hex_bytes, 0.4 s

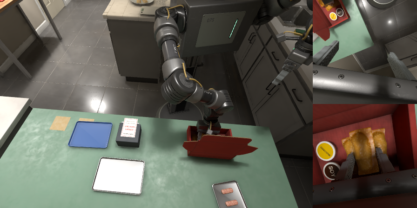R 276 821 349, -3 94 -34, -100 0 8, 48. L 512 442 472, 0 100 0, 68 0 73, 110. Base. Camera 866, 1 81 58, 100 -2 0

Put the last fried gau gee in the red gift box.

7E18028767F77F98017D8800800800800800800000800800800
